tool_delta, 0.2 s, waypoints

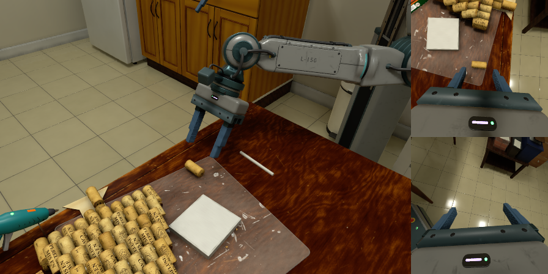R -68 300 1184, -54 73 -42, -81 -32 49, 110. L 4 421 507, -34 87 -36, -72 0 69, 62. Camera 485, 1 62 78, 100 -2 0

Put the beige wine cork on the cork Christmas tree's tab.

R501500500 L504498540500500500498
